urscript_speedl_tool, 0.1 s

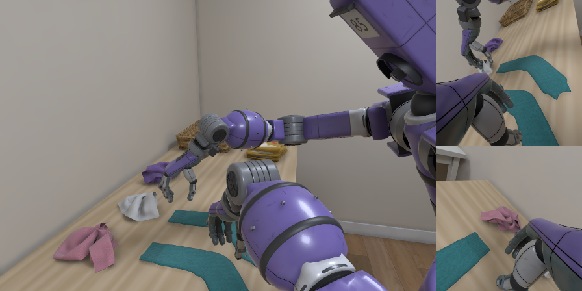R -121 394 754, 1 100 0, -100 1 -4, 40, tips 15 20 125, 21 74 125, 4 75 125, -13 75 122. L 19 392 525, -1 100 0, 41 0 -91, 40, tips 15 -19 124, 21 -74 125, 4 -74 125, -12 -75 121. Base. Camera 1333, -1 30 95, 100 3 0

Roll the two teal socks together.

speedl(in_tool([0.121, 0.104, 0.096, 0.00, 0.00, 0.17]), a=5) # right
rq_move(150) # right
set_thumb([0.000, 0.000, 0.000]) # right
set_index([0.000, 0.000, 0.000]) # right
set_middle([0.000, 0.000, 0.000]) # right
set_ring([0.000, 0.000, 0.000]) # right
speedl(in_tool([-0.009, 0.080, 0.106, -0.04, -0.02, 0.20]), a=5) # left
rq_move(148) # left
set_thumb([0.000, 0.000, 0.000]) # left
set_index([0.000, 0.000, 0.000]) # left
set_middle([0.000, 0.000, 0.000]) # left
set_ring([0.000, 0.000, 0.000]) # left
set_base([0.000, 0.000, 0.00])
